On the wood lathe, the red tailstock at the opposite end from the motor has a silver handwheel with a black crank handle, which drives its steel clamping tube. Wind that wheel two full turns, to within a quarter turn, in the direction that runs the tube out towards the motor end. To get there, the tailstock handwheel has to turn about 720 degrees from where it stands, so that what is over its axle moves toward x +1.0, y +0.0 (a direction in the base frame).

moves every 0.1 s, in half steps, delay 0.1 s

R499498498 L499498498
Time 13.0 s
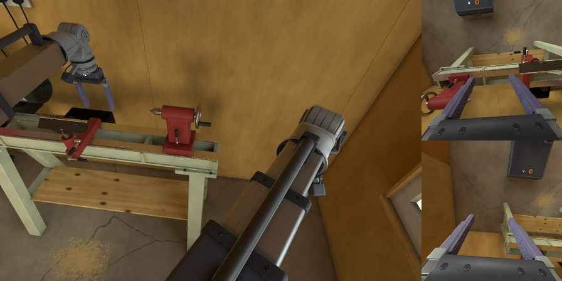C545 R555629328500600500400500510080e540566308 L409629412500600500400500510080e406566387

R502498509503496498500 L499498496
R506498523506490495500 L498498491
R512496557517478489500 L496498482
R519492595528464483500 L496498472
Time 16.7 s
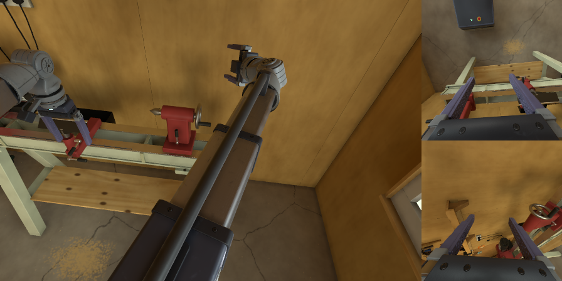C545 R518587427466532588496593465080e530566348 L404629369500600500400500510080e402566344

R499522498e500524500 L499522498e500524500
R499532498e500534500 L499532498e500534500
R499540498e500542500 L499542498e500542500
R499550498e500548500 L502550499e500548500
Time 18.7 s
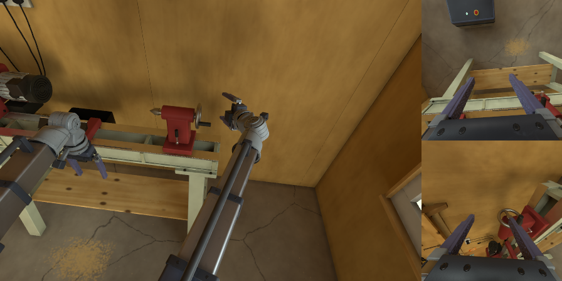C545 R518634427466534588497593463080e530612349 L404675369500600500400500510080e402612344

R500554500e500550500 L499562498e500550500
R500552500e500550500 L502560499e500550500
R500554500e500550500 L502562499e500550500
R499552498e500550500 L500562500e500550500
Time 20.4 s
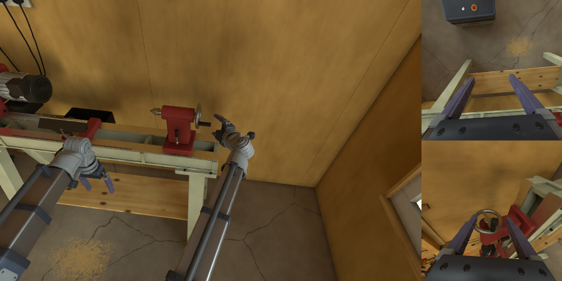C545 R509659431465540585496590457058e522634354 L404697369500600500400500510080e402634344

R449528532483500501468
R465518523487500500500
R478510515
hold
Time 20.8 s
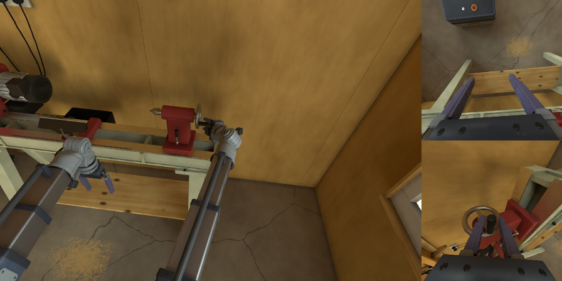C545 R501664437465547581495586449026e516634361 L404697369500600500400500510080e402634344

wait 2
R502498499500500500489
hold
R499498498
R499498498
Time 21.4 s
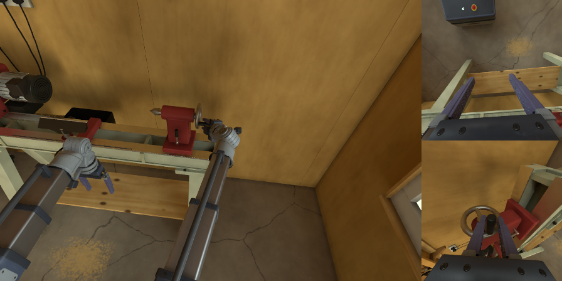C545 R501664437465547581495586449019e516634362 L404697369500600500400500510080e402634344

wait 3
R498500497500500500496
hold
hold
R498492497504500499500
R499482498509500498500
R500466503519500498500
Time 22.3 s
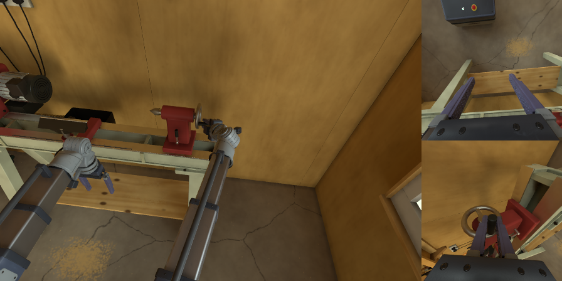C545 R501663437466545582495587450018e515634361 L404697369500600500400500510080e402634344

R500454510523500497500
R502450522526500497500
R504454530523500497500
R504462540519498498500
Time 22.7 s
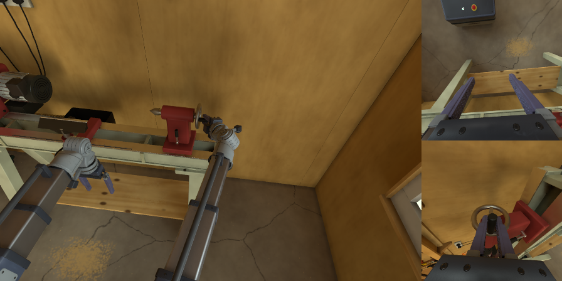C545 R501656439466535588496592462018e515634361 L404697369500600500400500510080e402634344

R504468550516500498500
R505482558
R506494559
R504506560496498501500
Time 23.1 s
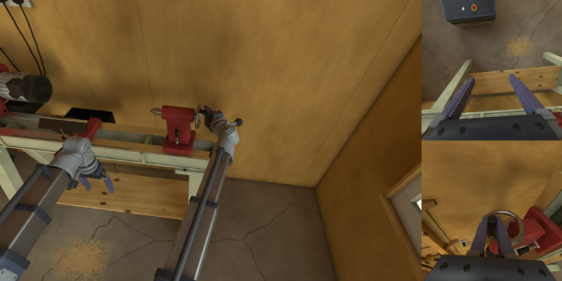C545 R502651448467527590497596471018e516634369 L404697369500600500400500510080e402634344

R506520559490498500500
R503532556486498501500
R504540548480500500500
R502548534476500501496
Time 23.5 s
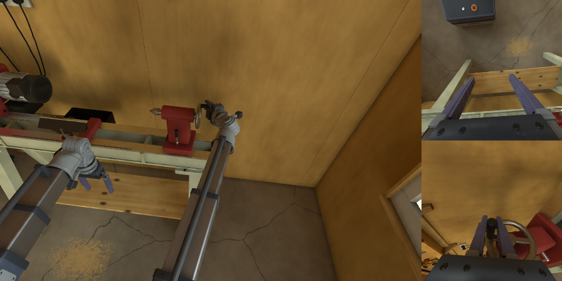C545 R503654459466532588497594465019e518634381 L404697369500600500400500510080e402634344

R500550520471500502496
R499552506470498504500
R498552497467498503500
R497552490467500503496
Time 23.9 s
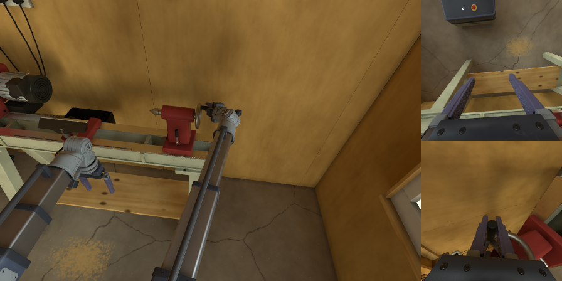C545 R503664464465547581495585448018e519634390 L404697369500600500400500510080e402634344

R498552481464500503500
R496550472464500503500
R496546465467500503500
R495538458471500502500
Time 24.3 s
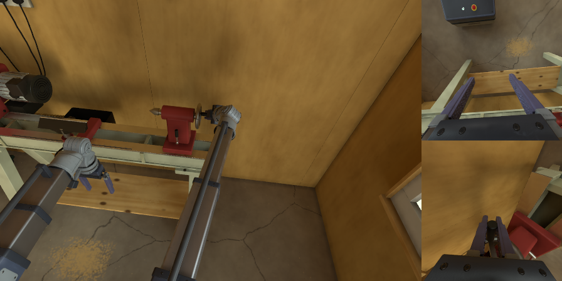C545 R503674461464564568493571430017e519634394 L404697369500600500400500510080e402634344

R494530454476500501500
R493518449483500501500
R495508448
R495492448503498500500
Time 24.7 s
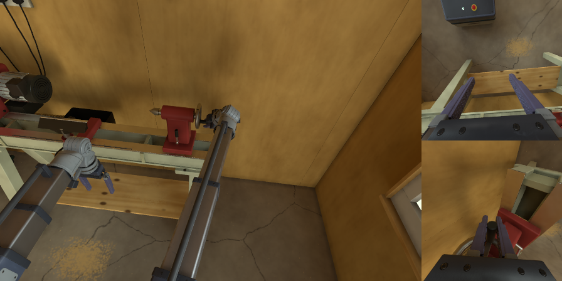C545 R502680451463573558492559420018e519634391 L404697369500600500400500510080e402634344

R494480447512500499500
R495468448522500498500
R494456451530500496500
R495448458535498496500
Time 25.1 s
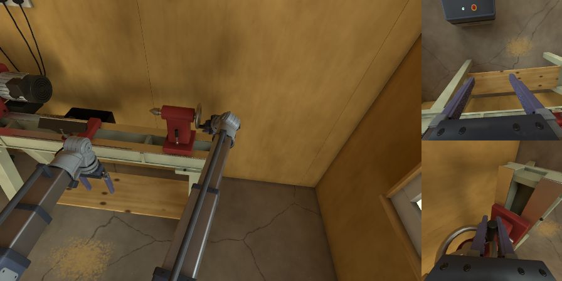C545 R501677443464568564493566425018e517634377 L404697369500600500400500510080e402634344

R496444462538500496500
R496442470536498497500
R496438472536500497500
R498438481535500496500
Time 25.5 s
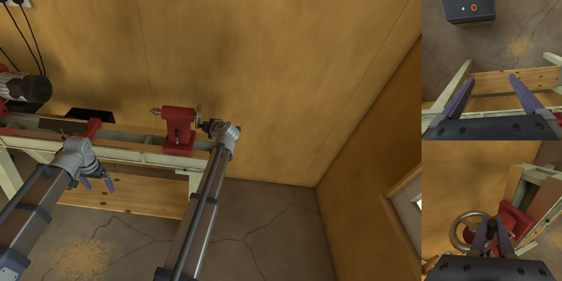C545 R501668439465553577495581442018e516634365 L404697370500600500400500510080e402634344

R500440490533500497500
R501442502530500496500
R503446513527500499500
R504456525522500498500
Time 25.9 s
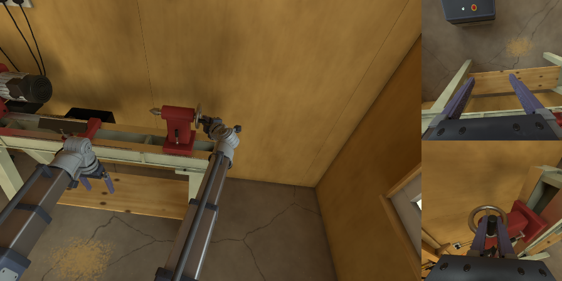C545 R501657439466535587496592461017e515634361 L404697369500600500400500510080e402634344

R506462536519500498500
R506472549514500499500
R507482558509500498500
R507496561
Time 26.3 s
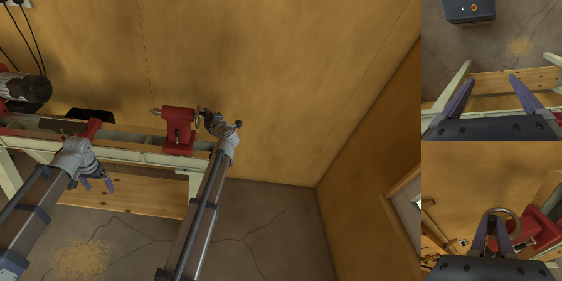C545 R501652445466528590497595470018e516634366 L404697369500600500400500510080e402634344

R507506563497500500500
R505520562490500500500
R505532558486500501500
R505542545478500502496
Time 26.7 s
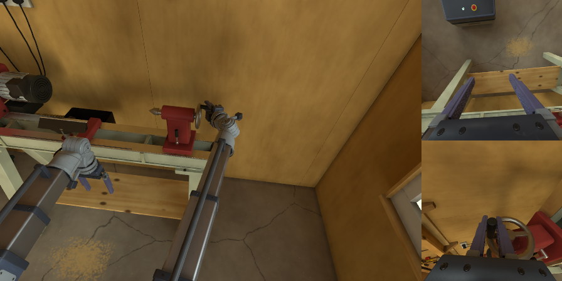C545 R503652457466530589497594467020e517634379 L404696369500600500400500510080e402634344

R503548533474498503500
R501552517471498502500
R500550503470500504500
R499550493467500503496
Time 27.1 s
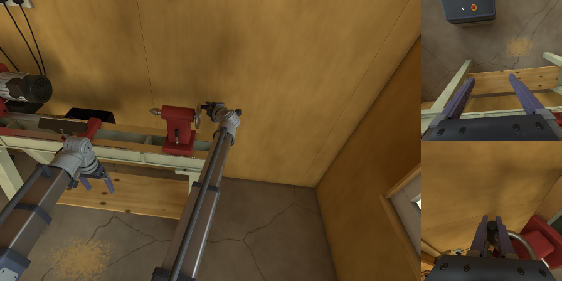C545 R503663464465546582495586450018e519634388 L404697369500600500400500510080e402634344

R497552487465500504500
R498552478464500503500
R496550470464500503500
R497544464468500502500
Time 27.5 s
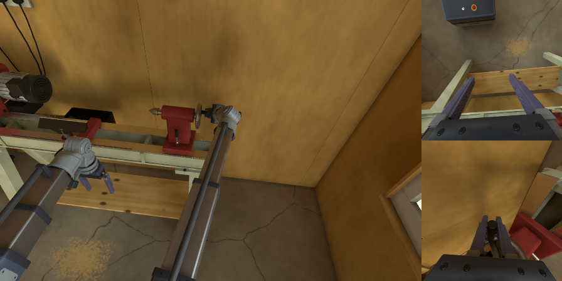C545 R503672462464560571494574433018e519634393 L404697369500600500400500510080e402634344

R495538458471500502500
R496528452476500501500
R494518451483500501500
R495504448493500501500
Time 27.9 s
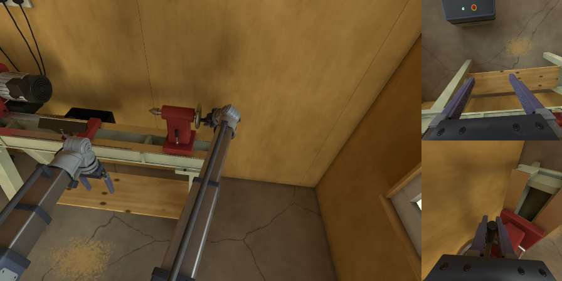C545 R502680454463572559492561421018e519634392 L404697369500600500400500510080e402634344

R495492448504500499500
R495478448514500499500
R493466449523500497500
R494454454530500496500
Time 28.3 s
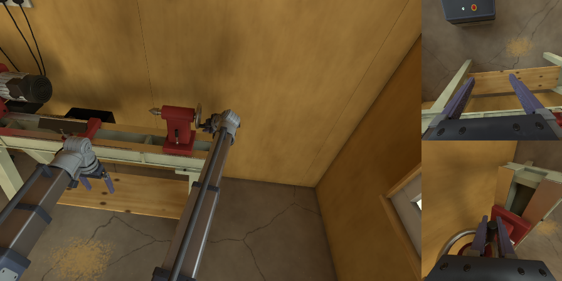C545 R502679445464570561493563423018e518634380 L404697369500600500400500510080e402634344

R495446458535500496500
R496444465536498497500
R496444470535498496500
R497450474530500496500
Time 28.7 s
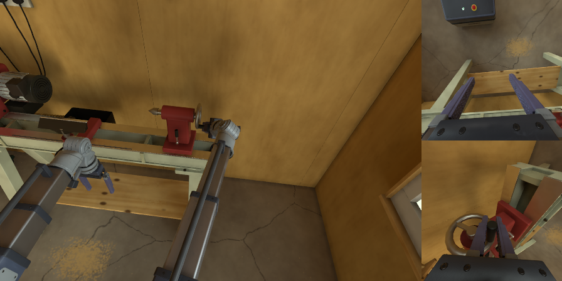C545 R501670440464557574494578438018e516634367 L404697370500600500400500510080e402634344

R500460480522500498500
R499476483
hold
R500492487502500499500
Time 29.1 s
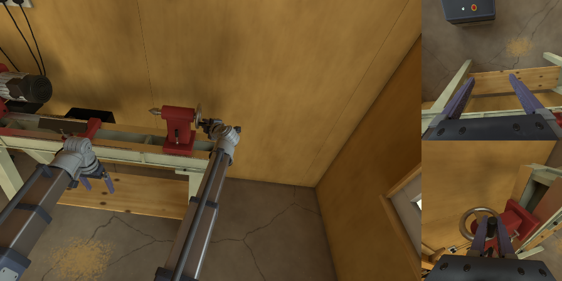C545 R501664438465548581495585448018e516634363 L404697369500600500400500510080e402634344

R501494489
hold
R500496497500500500500
hold
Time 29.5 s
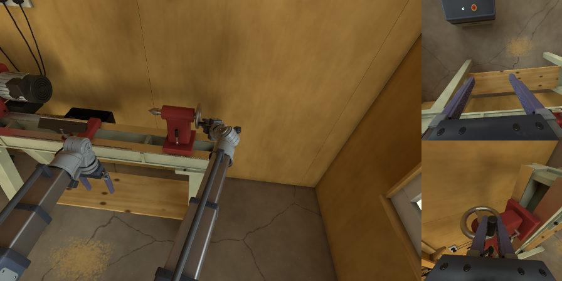C545 R501664438465547581495585448018e516634363 L404697369500600500400500510080e402634344

hold
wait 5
R499496498500500500515
R499496498500500500511
hold
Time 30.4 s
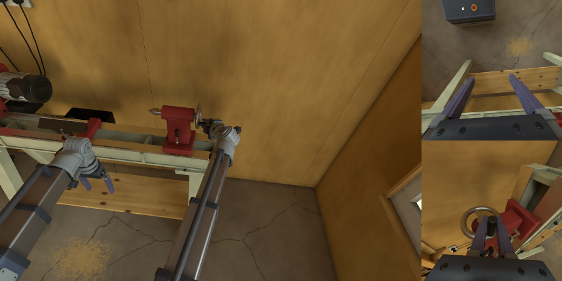C545 R501664438465547581495585448018e516634363 L404697369500600500400500510080e402634344

hold
hold
hold
R503496498500500500519
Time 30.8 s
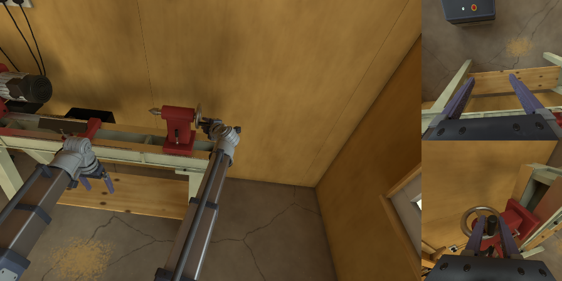C545 R500664438465547581495585448029e516634363 L404697369500600500400500510080e402634344

R509492488504500499500
R517486474507500499535
R535476457513500497500
R549466446519500498540
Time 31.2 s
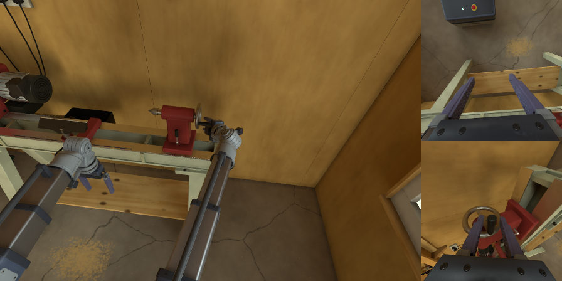C545 R505661433466543584496588453050e518634358 L404697369500600500400500510080e402634344

R558460441522500498534
R563458440522500498500
R567460440522500498500
R567462442519500498500
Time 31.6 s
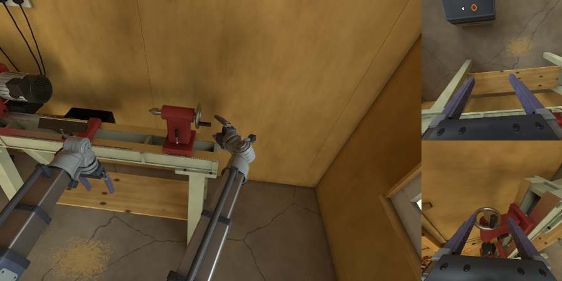C545 R516655423466533588497593464079e528634344 L404697369500600500400500510080e402634344

R554468452516500498500
R538476467512500499500
R518486484
hold
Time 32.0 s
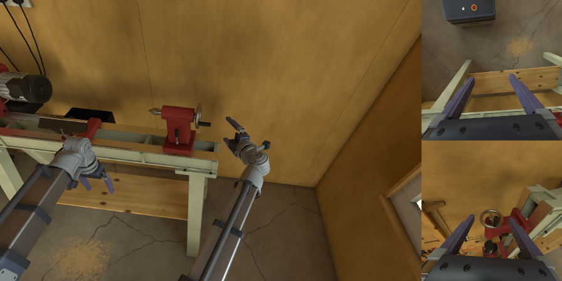C545 R524651416466526590498596472079e534634337 L404697369500600500400500510080e402634344

hold
hold
hold
R500498500
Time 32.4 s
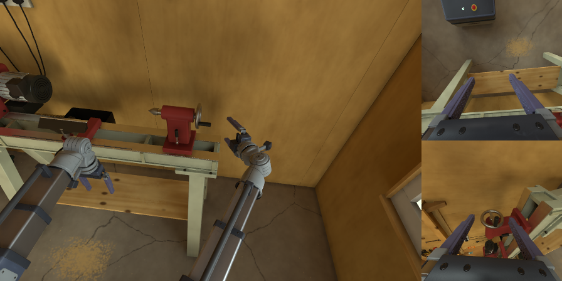C545 R524650416466526591498596472079e534634337 L404697369500600500400500510080e402634344

hold
hold
hold
hold
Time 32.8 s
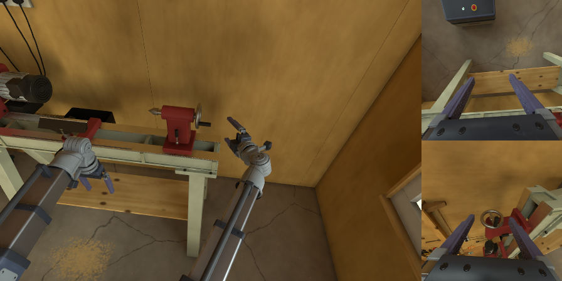C545 R524650416466526591498596472079e534634337 L404697369500600500400500510080e402634344

done
